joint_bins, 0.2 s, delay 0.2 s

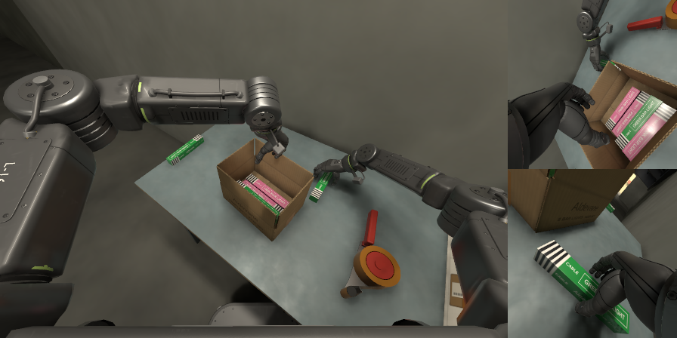R joints 63 45 -87 57 121 -45 -69, 587 -289 31, 0 0 -100, 52 86 0, 56, tips 13 5 105, 18 73 106, 3 74 106, -11 74 102, -23 75 92. L joints 100 17 -97 99 78 -70 29, 491 -40 267, 1 32 -95, -59 77 25, 56, tips 12 -5 105, 17 -73 106, 4 -74 105, -11 -74 102, -23 -75 91. Torso joints 740. Base. Head 0 50. Camera 132 -2 645, 64 0 -77, 0 -100 0

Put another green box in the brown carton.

128 128 128 128 128 128 128 157 128 132 129 128 126 128 128 124 128 128 125 128 128 124 128 128 128 128 128 128 128 128 177 128 128 128 128 128 128 128 128 128 128 128 128 128 128 128 128 128 128 128 128 128
